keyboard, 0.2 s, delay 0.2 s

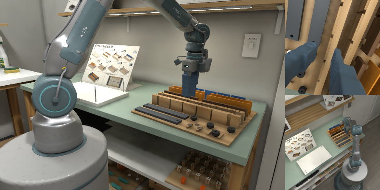R 211 256 832, -1 100 0, 65 1 76, 29. Base. Camera 359, 0 30 95, 100 -1 0

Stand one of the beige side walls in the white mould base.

> f1 x3
